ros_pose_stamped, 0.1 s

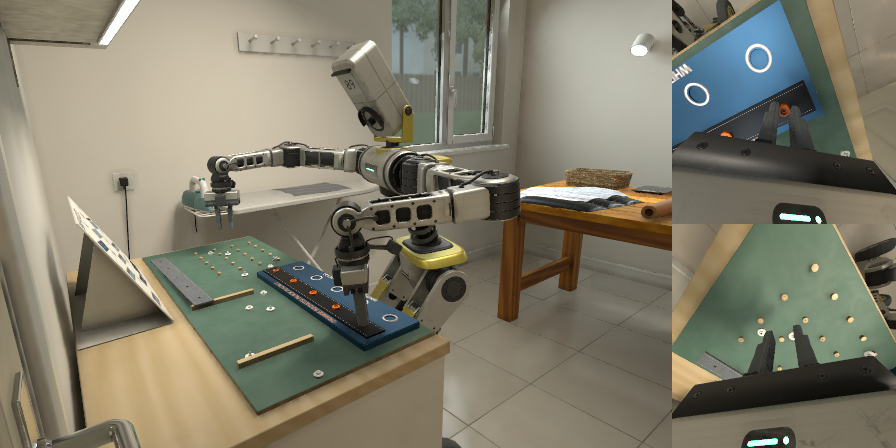R 570 -230 901, 0 0 -100, -99 16 0, 27. L 286 468 851, -12 4 -99, 32 95 0, 16. Base. Camera 503 1207 1245, -21 -94 -25, -97 23 -4
right_pose: {position: {x: 0.5700, y: -0.2304, z: 0.9006}, orientation: {x: -0.649, y: 0.761, z: 0.001, w: 0.001}}
right_gripper: {position: 0.0266}
left_pose: {position: {x: 0.2856, y: 0.4685, z: 0.8512}, orientation: {x: -0.163, y: -0.985, z: -0.009, w: 0.062}}
left_gripper: {position: 0.0158}
base: {forward: 0.0000, left: 0.0000, turn_left: 0.000}

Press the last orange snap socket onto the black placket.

right_pose: {position: {x: 0.5698, y: -0.2303, z: 0.9008}, orientation: {x: -0.649, y: 0.761, z: 0.001, w: 0.001}}
left_pose: {position: {x: 0.2856, y: 0.4684, z: 0.8442}, orientation: {x: -0.163, y: -0.985, z: -0.010, w: 0.062}}
left_gripper: {position: 0.0000}
base: {forward: 0.0000, left: 0.0000, turn_left: 0.001}
